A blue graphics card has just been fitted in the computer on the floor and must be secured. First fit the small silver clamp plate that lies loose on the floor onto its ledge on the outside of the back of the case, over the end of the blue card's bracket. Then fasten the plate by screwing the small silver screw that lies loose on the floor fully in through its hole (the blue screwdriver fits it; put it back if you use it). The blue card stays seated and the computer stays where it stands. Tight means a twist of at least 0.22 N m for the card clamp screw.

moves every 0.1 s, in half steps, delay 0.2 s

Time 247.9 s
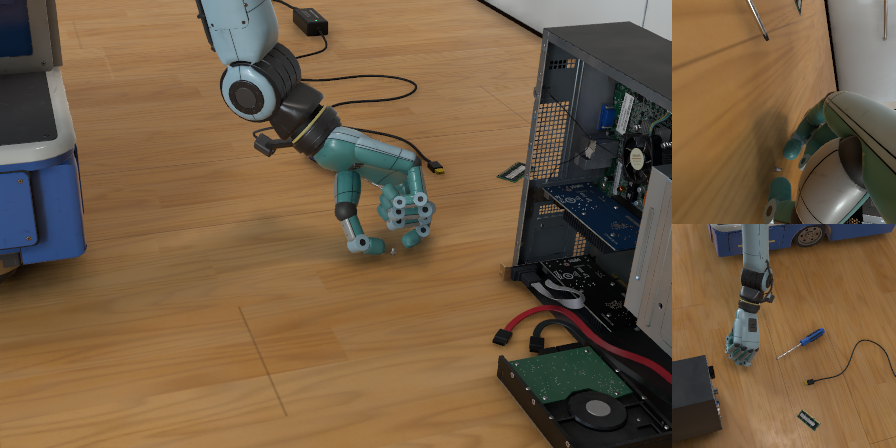C529 R523644496527579445590500544012t521535628i521577629m507551588r488548578l474546571e443495500

hold
R500502500
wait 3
Rt500501500i500499500
Rt500505500i500495500
hold
Ri501495500
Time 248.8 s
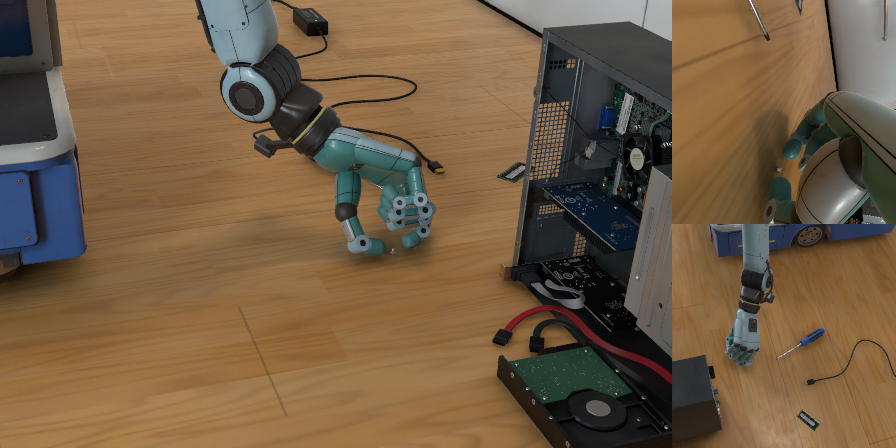C529 R523644496527579445590500544011t521535628i521577629m507551588r488548578l474546571e443495500

Ri501495500
Rt500501500i501495500
Rt500501500i500495500
Rt500503500i500495500
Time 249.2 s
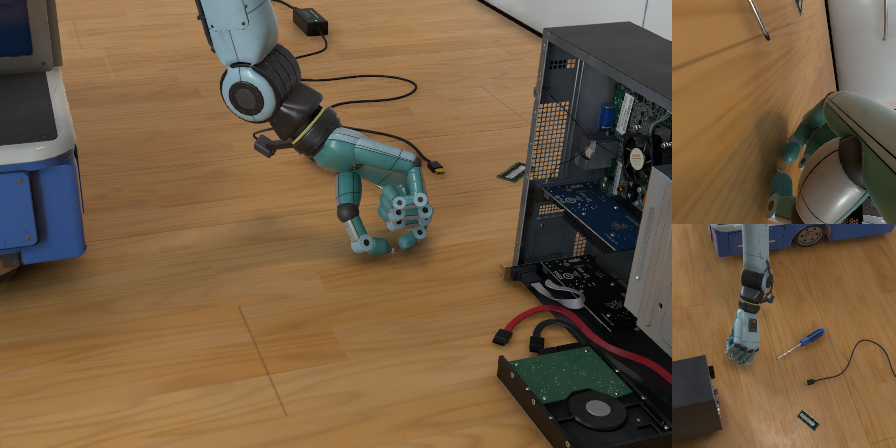C529 R523644496527579445590500544004t521540628i522571630m507551588r488548578l474546571e443495500

Rt500504500i500495500
Rt500504500i501495500
Rt500504500i501495500
Rt500504500
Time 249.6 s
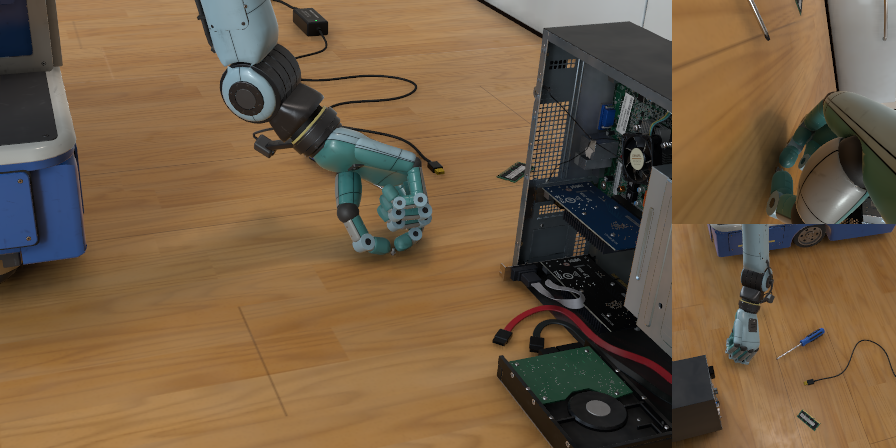C529 R523644496527579445590500544000t521543628i522565630m507551588r488548578l474546571e443495500

Rt500504500
Rt500504500
Rt500500499i500498499
Rt500501498i500497498m500500498r500500498l501501498
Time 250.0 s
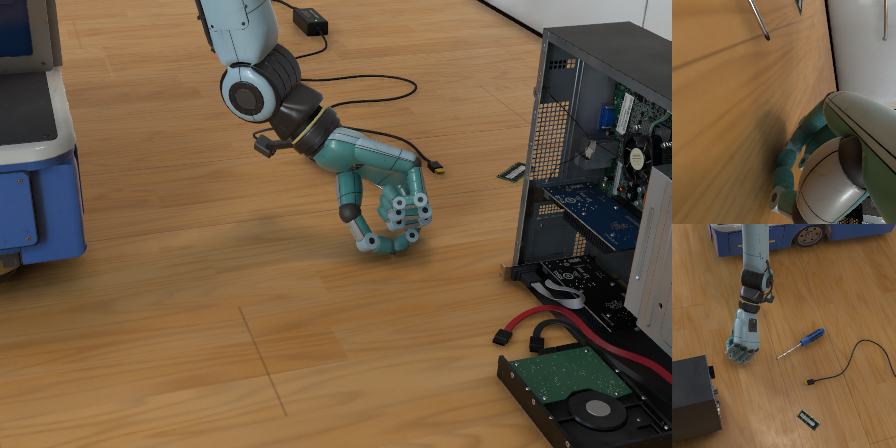C529 R523644496527579445590500544000t521547628i523562631m507551588r488548578l474546571e443495500

Rm500500497r500500496l501501497
Rt500503499i500497498m500500496
Rm500500497r500500497l500500497
Rm500500497r500501497l500501498
